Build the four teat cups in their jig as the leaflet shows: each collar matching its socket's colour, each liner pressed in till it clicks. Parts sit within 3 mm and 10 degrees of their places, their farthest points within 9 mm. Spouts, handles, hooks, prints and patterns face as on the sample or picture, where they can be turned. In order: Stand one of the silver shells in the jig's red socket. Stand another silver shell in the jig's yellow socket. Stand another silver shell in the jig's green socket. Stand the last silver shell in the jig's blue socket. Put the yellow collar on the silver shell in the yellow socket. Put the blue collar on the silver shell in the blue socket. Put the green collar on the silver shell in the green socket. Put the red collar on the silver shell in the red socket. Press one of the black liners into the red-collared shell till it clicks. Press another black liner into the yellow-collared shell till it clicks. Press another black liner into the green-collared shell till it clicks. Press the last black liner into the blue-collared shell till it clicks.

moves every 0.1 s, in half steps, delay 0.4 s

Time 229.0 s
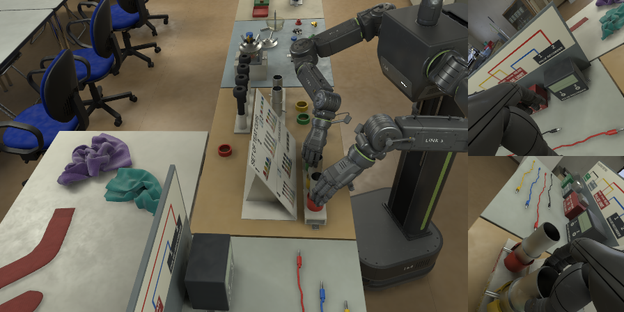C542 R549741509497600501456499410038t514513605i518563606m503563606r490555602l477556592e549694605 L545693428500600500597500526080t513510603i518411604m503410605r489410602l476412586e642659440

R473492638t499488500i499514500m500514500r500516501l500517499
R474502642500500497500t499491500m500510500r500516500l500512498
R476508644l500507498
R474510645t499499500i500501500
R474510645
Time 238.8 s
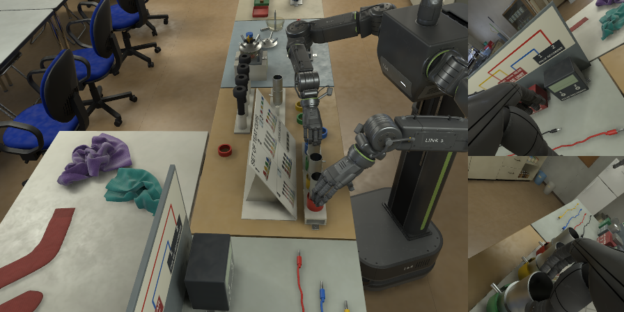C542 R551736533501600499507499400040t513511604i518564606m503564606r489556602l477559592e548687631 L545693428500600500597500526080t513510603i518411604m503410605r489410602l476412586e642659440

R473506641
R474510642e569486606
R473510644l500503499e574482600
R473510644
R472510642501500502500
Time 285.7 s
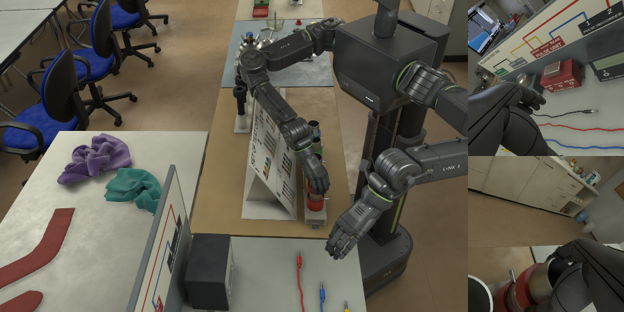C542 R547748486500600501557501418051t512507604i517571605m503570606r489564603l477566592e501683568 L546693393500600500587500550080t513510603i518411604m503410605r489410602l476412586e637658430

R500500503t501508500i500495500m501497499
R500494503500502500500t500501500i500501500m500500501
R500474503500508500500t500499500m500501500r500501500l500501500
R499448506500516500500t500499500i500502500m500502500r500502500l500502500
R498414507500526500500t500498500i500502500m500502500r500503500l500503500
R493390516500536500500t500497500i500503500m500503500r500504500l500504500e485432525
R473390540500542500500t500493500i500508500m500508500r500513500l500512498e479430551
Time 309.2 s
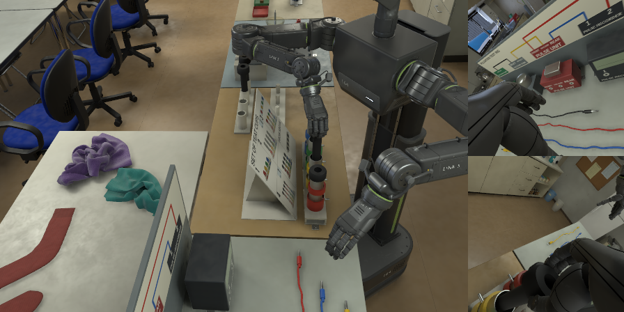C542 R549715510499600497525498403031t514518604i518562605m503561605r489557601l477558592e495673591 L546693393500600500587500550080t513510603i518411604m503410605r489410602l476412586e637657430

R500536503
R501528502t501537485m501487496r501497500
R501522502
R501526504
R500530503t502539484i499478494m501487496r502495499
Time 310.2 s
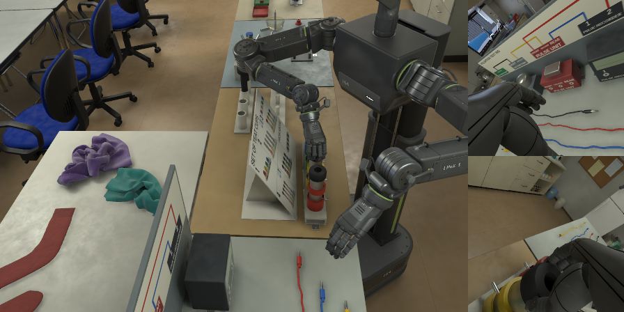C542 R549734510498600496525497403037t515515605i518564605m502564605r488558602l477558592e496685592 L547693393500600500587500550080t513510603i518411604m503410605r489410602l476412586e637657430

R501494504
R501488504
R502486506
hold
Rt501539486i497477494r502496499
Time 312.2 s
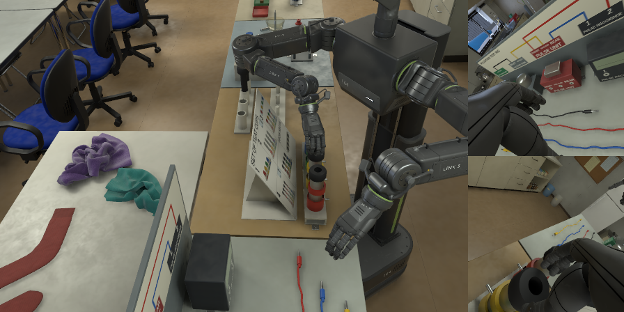C542 R547725511499600498519498402054t516506605i519573606m502573606r487565602l477565592e495680593 L547693393500600500587500550080t513510603i518411604m503410605r489410602l476412586e637657430

R396464590503524500500i500497500
R402466598503524500500t500501500
R410470607501524502500
R419472615500526500500
R427474622500526500500e583494621
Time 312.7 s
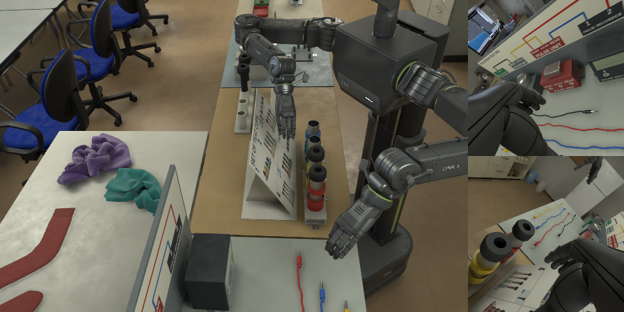C542 R525714524499600498503498400075t513495604i518583606m503583605r489583602l477580590e497671616 L546693393500600500587500550080t513510603i518411604m503410605r489410602l476412586e637658430

R435478628503524500500
R445484632503524500500
R454490636503524500500
R463498638502524499500
R470504643502524499500
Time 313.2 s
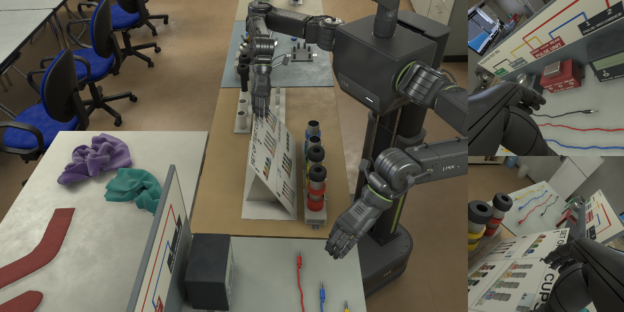C542 R507708546499600498485498401074t513496604i518582605m503583605r489583602l477581589e510669642 L546693393500600500587500550080t513510603i518411604m503410605r489410602l476412586e637658430

R478512644502524499500e630514567
R481518645503524500500e631516556
R486524644503526500500e622514542
R484528642503526500500e616512532
R487530642502524499500e607514521
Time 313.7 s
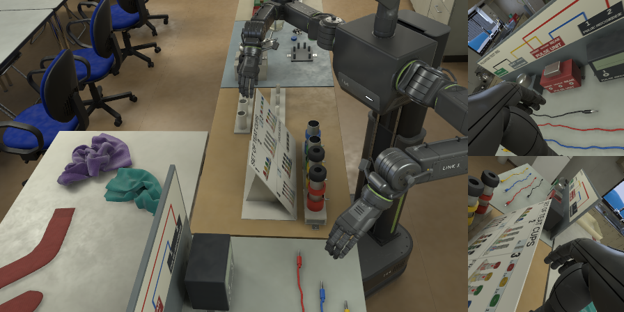C542 R499707574499600498469498405074t513496604i518582605m503583605r489583602l477581589e533670662 L546693393500600500587500550080t513510603i518411604m503410605r489410602l476412586e637657430

R487530642502524499500
R487530642502524499500
R487532642504524499500
R489532641503524497500e560510500
R487532642503524500500e550516498
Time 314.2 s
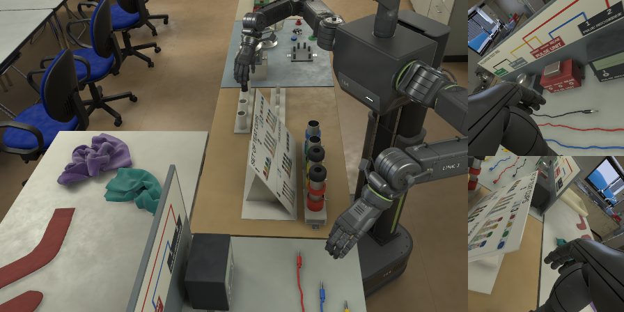C542 R495711602499600499453499412074t513496604i518582605m503583605r489583602l477581589e559673672 L546693393500600500587500550080t513510603i518411604m503410605r489410602l476412586e637658430

R486532641502526499500
R486534638503524500500
R489532620502522499500
R492528597503516500500
R495518561
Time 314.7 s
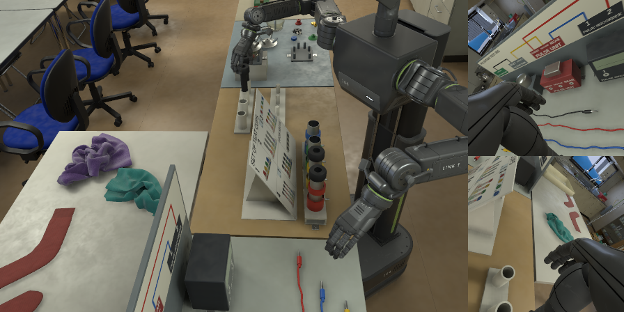C542 R492718634500600499437499422074t513496604i518582605m503583605r489583602l477581589e576676672 L546693393500600500587500550080t513510603i518411604m503410605r489410602l476412586e637657430

R498510530503506500500
hold
hold
hold
hold
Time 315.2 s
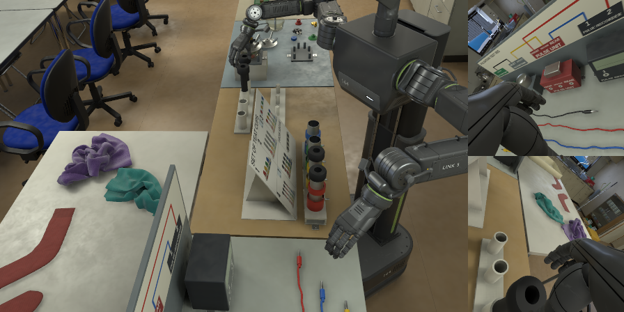C542 R490723651500600500429500429074t513496604i518582605m503583605r489583602l477581589e578677672 L546693394500600500587500550080t513510603i518411604m503410605r489410602l476412586e637657430

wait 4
R504520499t500506500i500495500m500495500r500495500l500494502
R504542499498500501500t500512500i500489500m500489500r500490500l500489502
R504554499t500512500i500489500m500488500r500489500l500487502
R503552500t500512500i500489500m500488500r500489500l500489500
R503538500t500512500i500489500m500488500r500489500l500490500
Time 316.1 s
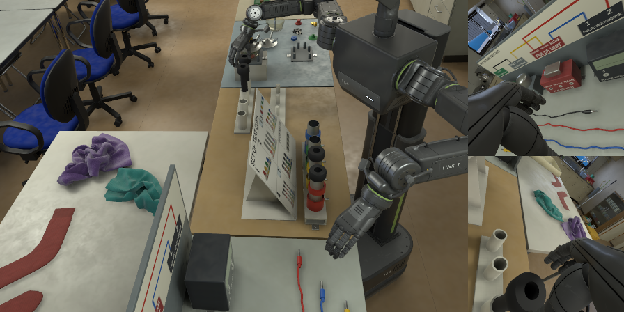C542 R490724652500600500429501430074t513496604i518582605m503583605r489583602l477581589e578677672 L546693393500600500587500550080t513510603i518411604m503410605r489410602l476412586e637657430

R501524502t500499500i500501500m500488500r500488500l500490500
Rt500510499i499496499m500499499r500497500l500503500
R501508502t501523496i499491498m500497498
Rt502533493i499485498m500496498
Rt502529493m500493498
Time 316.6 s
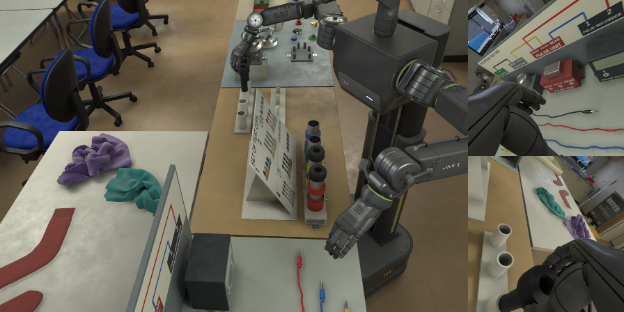C542 R490732652500600500429500430048t513509605i518569606m503568606r489568603l477563592e578679672 L546693393500600500587500550080t513510603i518411604m503410605r489410602l476412586e637657430

Rt502529492i500481497m500488498r500497500l500497500
R501498502500498500500t502526493i500480497m500487498
R501484502500494500500
R501466502500488500500e497504500
R503438500500480500500
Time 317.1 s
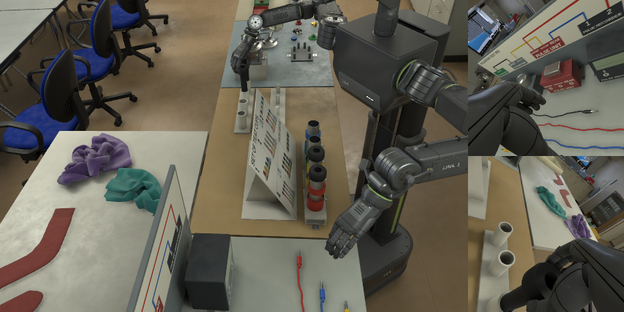C542 R490734652500600500429500430042t513515604i517570605m503569605r489565603l477566592e578679672 L546693393500600500587500550080t513510603i518411604m503410605r489410602l476412586e637657430

R504412499500470500500
R506390492500462500500e478460505
R512378480500456500500t503528491i500481496m501488497r500496500l500496500e474434506
R526388450500452500500e483418504 Le501498502
R539408419500450500500e493410498
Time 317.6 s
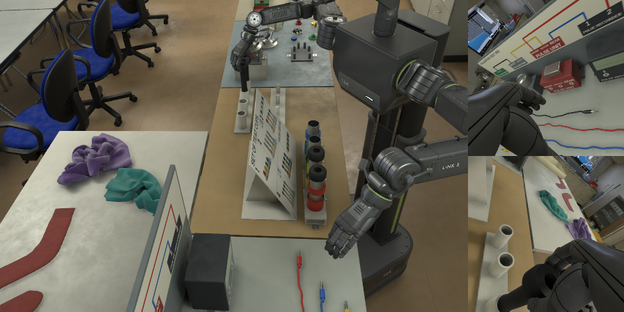C542 R490730652500600500433500426036t513517604i517565605m503564605r489561603l477563592e578680672 L546693393500600500587500550080t513510603i518411604m503410605r489410602l476412586e637657430

R553432394499450498500e498414494
R560446381499450498500e498418491
R564454376499450498500e494442492
R564458373499448498500e485470497
R565460374499450498500e472486497
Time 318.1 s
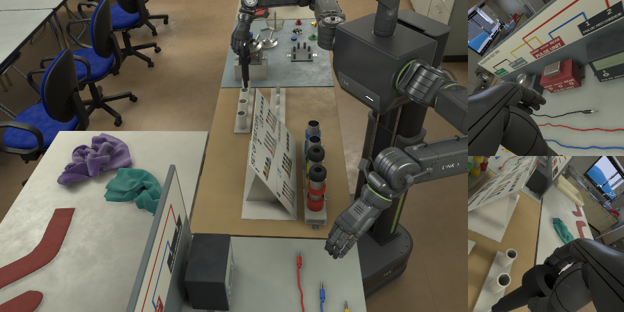C542 R493708646500600500457500410033t513518604i518563605m504563605r489558603l477559592e574668673 L546693394500600500587500550080t513510603i518411604m503410605r489410602l476412586e637657430

R565462374497450500500e465478495
R565462374497450500500e452482495
R565462374497450500500
R564462373499450498500
R563464371499450498500
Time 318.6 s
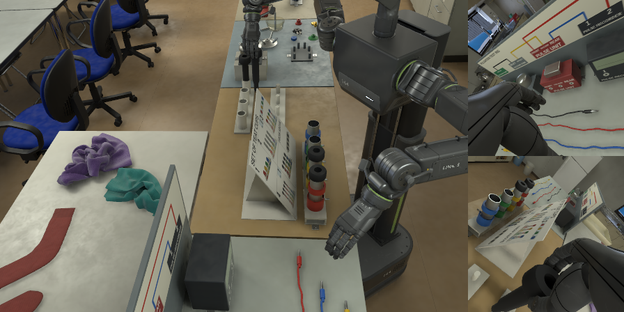C542 R505698621500600501491501400032t513518604i518563605m504562605r489558603l477559592e572657672 L546693393500600500587500550080t513510603i518411604m503410605r489410602l476412586e637657430

R560468371499450498500
R556470369497450497500
R555476368496450498500
R556480366496450498500e300582382 Le500502500
R563486368497450500500e318562357 Le500502500
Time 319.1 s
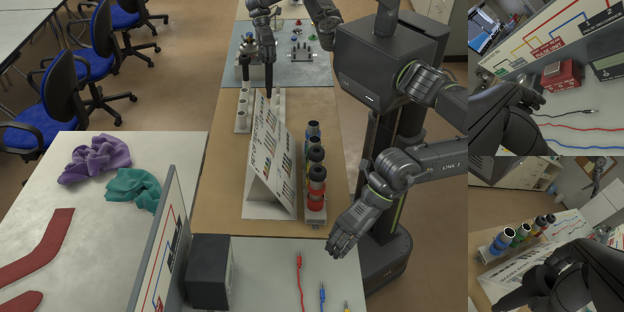C542 R518690592500600501529501404032t513518604i518563605m504562605r489558603l477559592e552658669 L546693393500600500587500550080t513510603i518411604m503410605r489410602l476412586e637657430

R573488371497450500500e342524342
R581494375500450500500e373488338 Le501496502
R586500378500450500500e398464338
R587506382500450500500e421448334
R587512388500452500500e440454329
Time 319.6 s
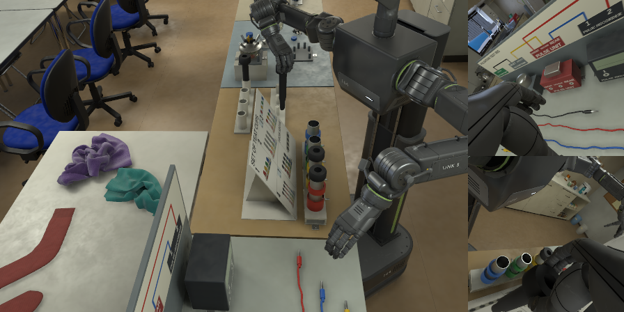C542 R528686568500600500558500418032t513518604i518563605m504562605r489558603l477559592e520670653 L546693393500600500587500550080t513510603i518411604m503410605r489410602l476412586e637657430

R575518402497458500500e460470350
R560522422497466500500
R539516453497478500500
hold
R509502495
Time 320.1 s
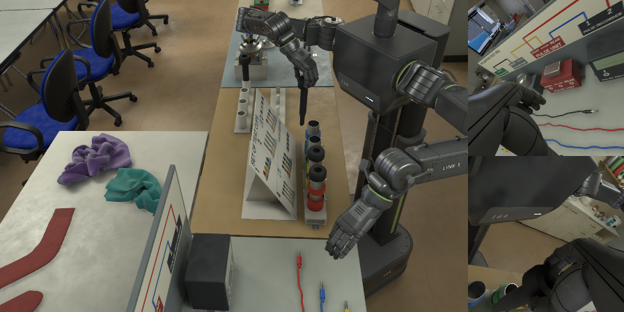C542 R543686543500600501582501443032t513518604i518563605m504562605r489558603l477559592e499664619 L546693393500600500587500550080t513510603i518411604m503410605r489410602l476412586e637657430

hold
hold
R501500502
hold
hold
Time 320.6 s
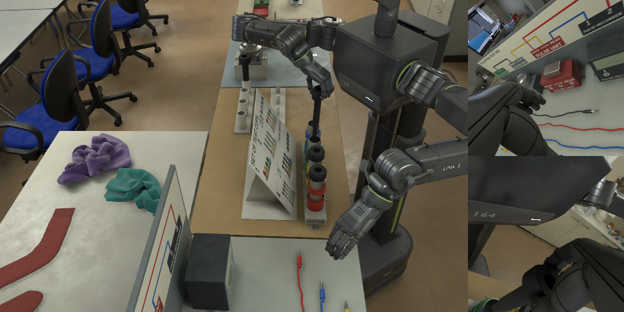C542 R551689532500600501590500457032t513518604i518563605m504562605r489558603l477559592e495663603 L546693393500600500587500550080t513510603i518411604m503410605r489410602l476412586e637657430

R499500506
hold
hold
hold
Rt504528491m500491498
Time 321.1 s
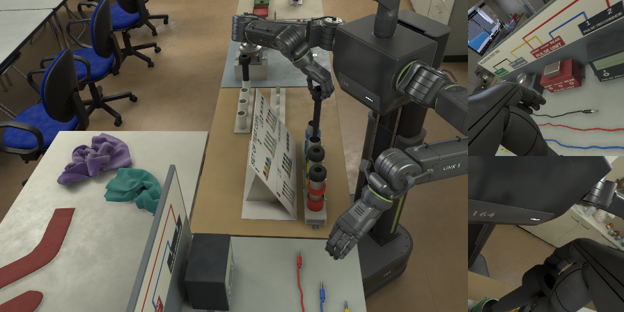C542 R551689532500600500590500457032t513518604i518563605m504562605r489558603l477559592e495663603 L546693393500600500587500550080t513510603i518411604m503410605r489410602l476412586e637657430

hold
hold
R501514507499500498500t504533487i499479494m500489497
R498534510498500494500t504534486i499478494m500488497
R498570510t504536485i499476493m500486496r500497499l500497500
R498600507
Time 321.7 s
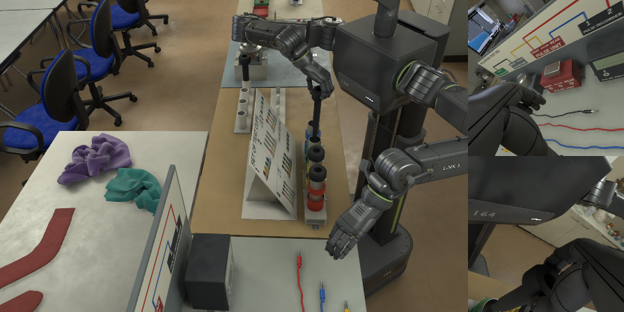C542 R551689532500600500590500457032t513518604i518563605m504562605r489558603l477559592e495663603 L546693393500600500587500550080t513510603i518411604m503410605r489410602l476412586e637657430

R501624504e501564517
R503634503t504536484r501495499
R503634503498500501500
R504630505
R502610506
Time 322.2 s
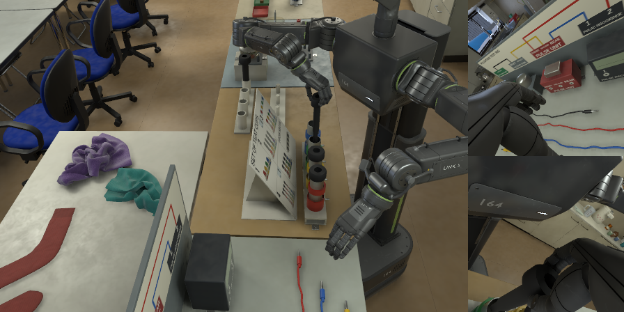C542 R551698533503600499590497457031t514519604i518563605m503561605r489556602l477557592e495670606 L546693393500600500587500550080t513510603i518411604m503410605r489410602l476412586e637657430

R502588506
R501562504
R500544503
R501532502t499538483i499477493
R501526502
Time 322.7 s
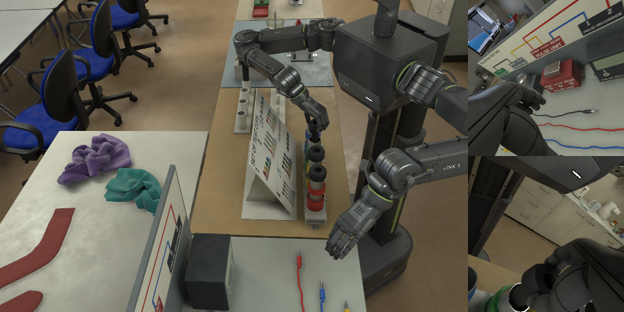C542 R551725533503600499590497457031t515519604i518563605m503561605r490555602l477556592e497684608 L546693393500600500587500550080t513510603i518411604m503410605r489410602l476412586e637657430

R501524504
R499528506t500540483r500495498e502506499
R499530506
R498534507
hold
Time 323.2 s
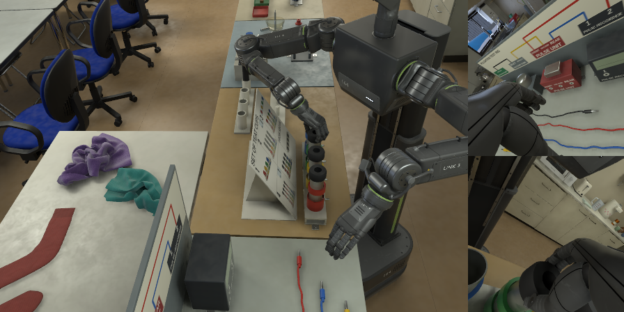C542 R551734533503600499590497457034t518516605i517563605m503563606r490555602l477556592e498689609 L547693393500600500587500550080t513510603i518411604m503410605r489410602l476412586e637657430

R498530507
R498518507
R497500503500500500500 L498498504
L498498504
hold
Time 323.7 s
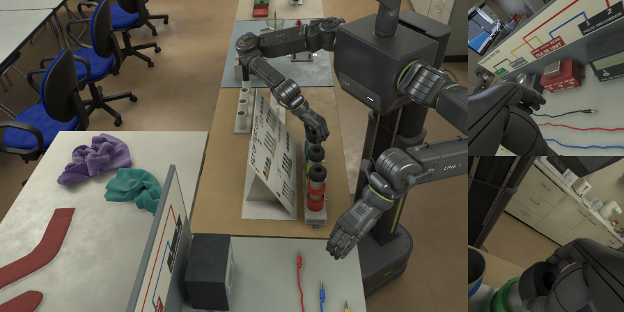C542 R551735533503600498590497457037t518514605i517562604m503564605r488555602l477556592e498688609 L547693393500600500587500550080t513510603i518411604m503410605r489410602l476412586e637657430

R503502503
hold
hold
R503496503
R503492503i499479494r501497500
R504488505
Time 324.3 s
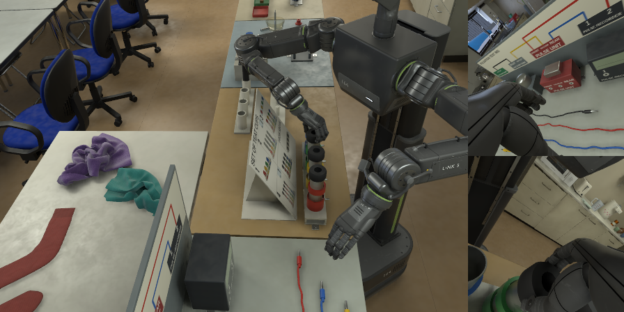C542 R551734533502600497590497457038t519512605i518562605m503564605r488554601l477556592e498688609 L546694393500600500587500550080t513510603i518411604m503410605r489410602l476412586e637657430

R504486505
Rt496544482r501499500
hold
hold
R503502503t499540486i500481495m501484496r501499500
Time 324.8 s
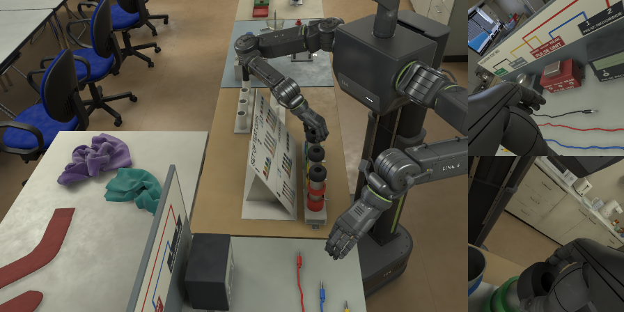C542 R551734533502600497590497457040t520512605i517562605m503565606r489554602l477556592e498688609 L546694393500600500587500550080t513510603i518411604m503410605r489410602l476412586e637657430

R503508503t497520497i500491499m501493499
Rt499500500i500500501m500500501r500501500
Rt499500500i500501500m500501500l500501500
Rt500500499i499502500m500502500r500502500l500502500
Rt500500499i500503500m500502500r500503500l500504500
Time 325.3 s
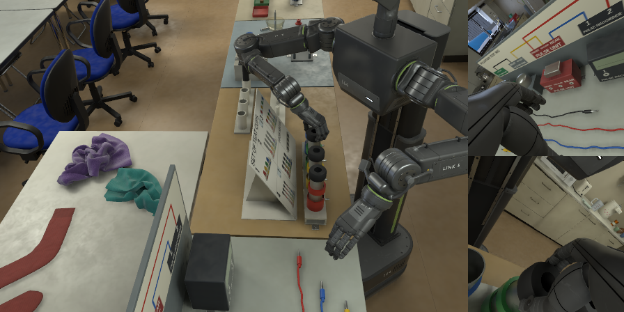C542 R551733533502600497590497457041t521511605i517563605m502565606r489554602l477556592e498687609 L546694393500600500587500550080t513510603i518411604m503410605r489410602l476412586e637657430

Rt500498500i500505500m500504500r500505500l500505500
Rt496493500i500513500m500508500r500516499l500514500
Rt493491500i500521499m501513499r501521499l500516499
Rt493489499i501529497m501515499r501518500l500517497
Rt495494500i501529496m501510499r501513500l500511497
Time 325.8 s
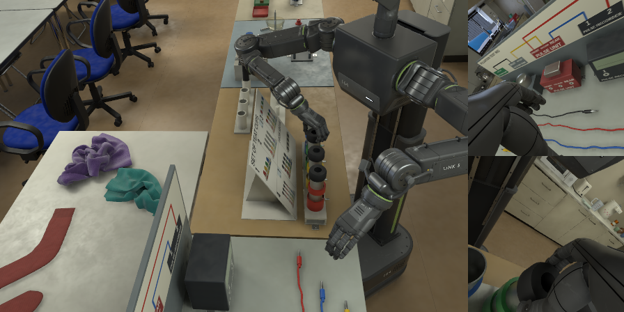C542 R551734533502600498590497457046t521507604i517563605m502568606r488557602l477559592e498688609 L546694393500600500587500550080t513510603i518411604m503410605r489410602l476412586e637657430

Ri501528494m500503499l500507497
Ri500528493m500498500
Rl500502499
Ri500493502m500488500r500487500
Ri501503498m500485500r500484501
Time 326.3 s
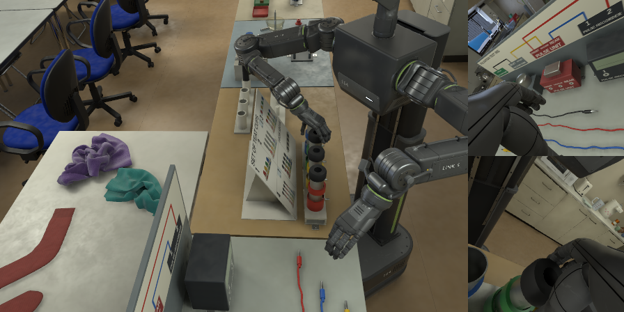C542 R550734533502600498590498457071t513495604i518572606m503585605r489581602l477581590e498688609 L546693393500600500587500550080t513510603i518411604m503410605r489410602l476412586e637657430

Ri502507496r500484500
R500500503i501507497r500490500
Ri501506497m500496500
Ri501506497m500495500
Ri501507496
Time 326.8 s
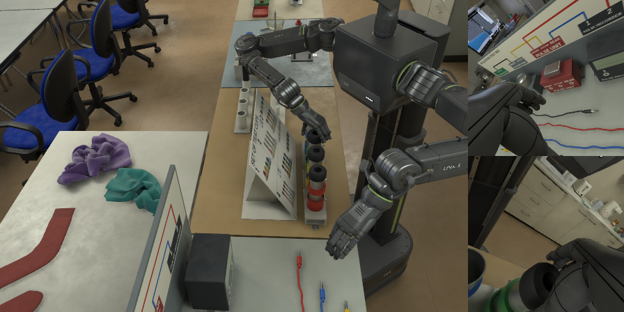C542 R551734533503600498590497457074t513496604i518594602m503570605r490568603l477582589e498688609 L546694393500600500587500550080t513510603i518411604m503410605r489410602l476412586e637657430

Ri501507495m500497499
Ri501507495m500499499
Ri501506495m501502499
Ri500504497m501505500
Rm500504501
